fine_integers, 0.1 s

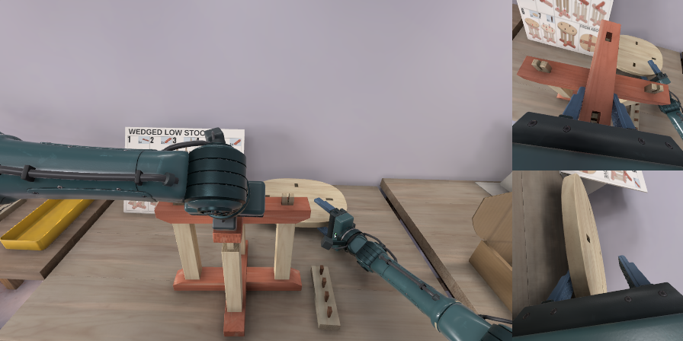R 668 -342 61, 97 25 -6, 6 2 100, 74. L 475 -52 283, 66 -12 -74, -22 -97 -3, 44. Base. Camera 117 -19 579, 84 -19 -51, -22 -98 0
66750,-34227,6051,11154,14439,13580,7383,47521,-5196,28337,28676,-3436,11068,4378,0,0,0

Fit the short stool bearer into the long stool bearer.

66697,-34259,6029,11174,14439,13574,7383,47553,-5084,28045,28600,-3331,10865,3383,20,5,-4
